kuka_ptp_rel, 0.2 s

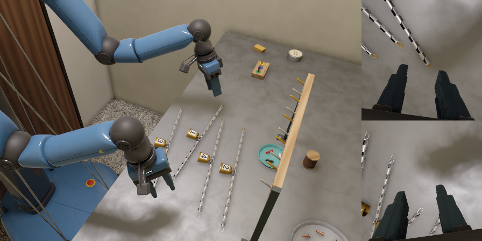R joints -10 17 100 1 -99 -113, 581 -126 898, 30 7 -95, -79 -53 -29, 40. L joints 12 24 90 6 -96 26, 625 309 898, 31 -4 -95, -56 80 -22, 40. Torso joints 671. Camera 749 -531 1614, -19 66 -72, 96 29 1

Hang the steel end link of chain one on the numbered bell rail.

R: PTP_REL {A1 -1.96, A2 -0.35, A3 -0.21, A4 -0.50, A5 1.19, A6 8.58}
L: PTP_REL {A1 0.44, A2 0.97, A3 -2.18, A4 0.11, A5 1.24, A6 -20.06}
